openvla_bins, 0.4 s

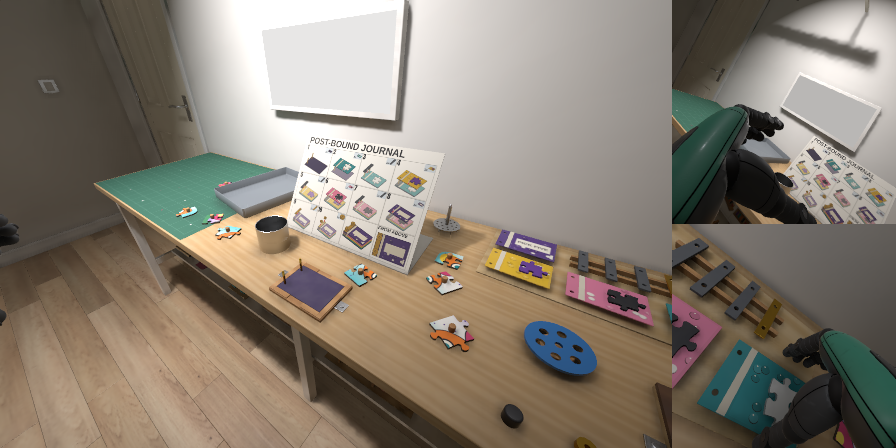R 687 170 444, 2 86 51, 64 -41 66, 96, tips 15 -9 124, 21 101 126, 4 103 125, -12 103 122, -28 102 103. L -351 44 267, 79 -21 57, 52 73 -45, 96, tips 15 12 123, 21 -106 124, 4 -106 125, -13 -107 122, -28 -104 102. Base. Head 8 17. Camera 451, -3 -85 -52

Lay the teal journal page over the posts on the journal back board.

126 135 135 129 127 125 253 128 128 128 128 128 128 128 128 128 128 128 128 128 128 128 128 128 128 128 128 128 255 128 128 128 128 128 128 128 128 128 128 128 128 128 128 128 128 128 128 128 128
